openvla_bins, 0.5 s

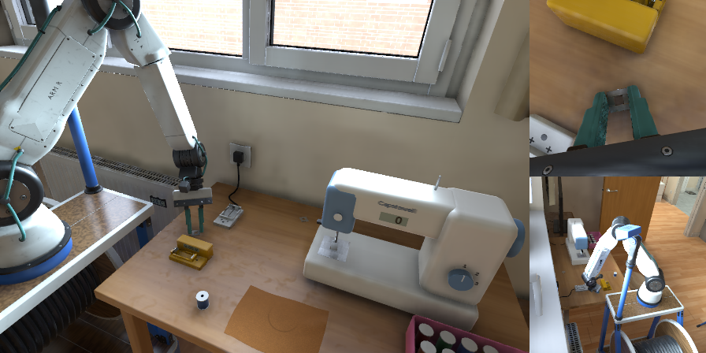R -209 159 918, 7 100 2, -98 8 -21, 23. Camera 611, 4 -87 -49

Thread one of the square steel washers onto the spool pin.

166 88 97 128 85 104 0
